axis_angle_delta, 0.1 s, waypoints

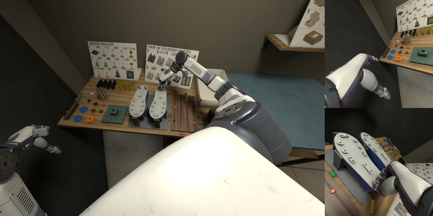R 530 -414 136, 3 4 -100, 43 90 5, 3, tips 16 34 124, 16 60 125, 6 45 62, -10 42 56, -22 42 51. L 496 197 253, 18 -9 -98, -98 -8 -18, 96, tips 15 12 123, 21 -106 124, 4 -106 125, -13 -107 122, -28 -104 102. Base. Head -40 54. Camera 106 -46 672, 45 -37 -81, -64 -77 0

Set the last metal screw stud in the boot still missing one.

right position: 0.0 0.1 -0.1; rotation: 0.02 0.04 -1.00 29.9; gripper: 0.0; thumb: 0.1 1.2 -0.3; index: 0.2 -1.2 -0.4; middle: 0.0 0.0 0.0; ring: 0.1 0.0 0.0; little: 0.1 -0.1 0.1
left position: 0.0 0.0 0.0; rotation: 0.14 0.97 -0.19 0.6
base: 0.0 0.0 0.0
head: 0.7 0.0
